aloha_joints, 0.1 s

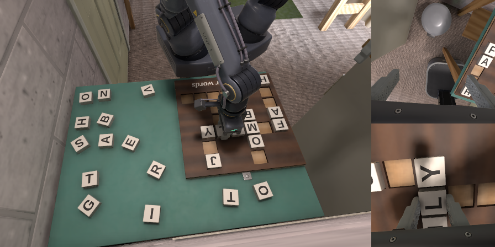R joints -13 33 -12 101 -19 49 121, 470 -200 33, 0 0 -100, -96 27 0, 41. L joints -17 25 -7 73 -17 87 13, 501 201 244, 0 0 -100, 0 -100 0, 110. Torso joints 482. Base. Camera 697 -434 615, -44 20 -88, 38 92 1
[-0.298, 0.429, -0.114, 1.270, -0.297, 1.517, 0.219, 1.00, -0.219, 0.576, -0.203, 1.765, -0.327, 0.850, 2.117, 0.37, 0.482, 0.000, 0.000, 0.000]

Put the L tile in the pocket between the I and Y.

[-0.298, 0.429, -0.114, 1.269, -0.297, 1.517, 0.219, 1.00, -0.218, 0.580, -0.203, 1.765, -0.327, 0.845, 2.116, 0.30, 0.482, 0.000, 0.000, 0.000]
